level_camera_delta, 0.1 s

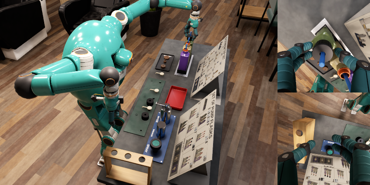R -105 774 658, 0 100 0, 5 0 100, 36, tips 0 -27 145, 12 26 147, -12 26 147. L 380 873 1525, -1 100 4, 47 4 -88, 47, tips 0 33 145, 12 -32 147, -12 -32 146. Base. Camera 1866, 0 69 73, 100 0 0

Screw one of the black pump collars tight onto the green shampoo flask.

R500500500500500500499t500500500i500500500m500500500 L501500501500447499501t500501500i500500500m500500500 B500500500
